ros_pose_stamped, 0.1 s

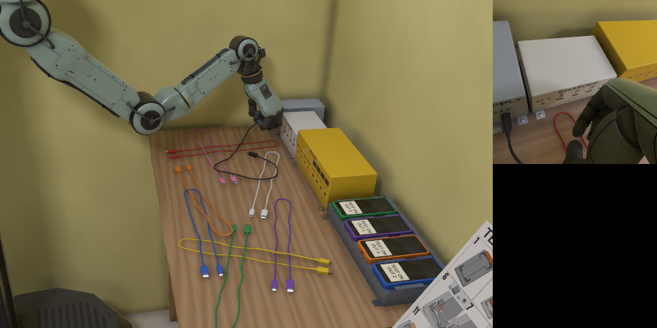R 736 122 68, -5 39 -92, 57 -75 -35, 0, tips 23 42 128, 24 69 130, 8 52 89, -13 48 79. Base. Camera 123 -1372 830, 31 81 -49, 94 -33 5
pose: {position: {x: 0.7364, y: 0.1217, z: 0.0680}, orientation: {x: -0.934, y: -0.296, z: -0.033, w: 0.198}}
gripper: {position: 0.0000}
thumb: {thumb_x: 0.0225, thumb_y: 0.0418, thumb_z: 0.1277}
index: {index_x: 0.0244, index_y: 0.0693, index_z: 0.1299}
middle: {middle_x: 0.0077, middle_y: 0.0525, middle_z: 0.0885}
ring: {ring_x: -0.0135, ring_y: 0.0484, ring_z: 0.0791}
base: {forward: 0.0000, left: 0.0000, turn_left: 0.000}

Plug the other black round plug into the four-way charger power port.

pose: {position: {x: 0.7291, y: 0.1031, z: 0.0673}, orientation: {x: -0.892, y: -0.417, z: -0.014, w: 0.173}}
gripper: {position: 0.0008}
thumb: {thumb_x: 0.0225, thumb_y: 0.0415, thumb_z: 0.1284}
index: {index_x: 0.0245, index_y: 0.0709, index_z: 0.1303}
middle: {middle_x: 0.0078, middle_y: 0.0525, middle_z: 0.0898}
ring: {ring_x: -0.0135, ring_y: 0.0485, ring_z: 0.0791}
base: {forward: 0.0002, left: 0.0000, turn_left: 0.000}
